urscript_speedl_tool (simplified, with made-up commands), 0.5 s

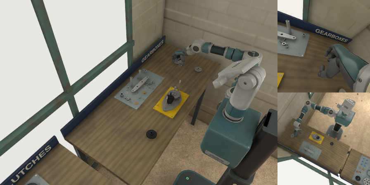R 270 990 1204, -16 98 -13, -61 0 79, 21, tips 16 22 106, 17 72 107, 7 44 74, -10 40 66, -21 40 59. Base. Camera 1091, 0 73 68, 100 0 0

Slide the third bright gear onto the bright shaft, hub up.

speedl(in_tool([-0.174, 0.138, 0.044, -0.13, 0.00, 0.63]), a=5)
rq_move(199)
set_thumb([0.000, 0.000, 0.000])
set_index([0.000, 0.000, 0.000])
set_middle([0.000, 0.000, 0.000])
set_ring([0.000, 0.000, 0.000])
set_little([0.000, 0.000, 0.000])
set_base([0.000, 0.000, 0.000])
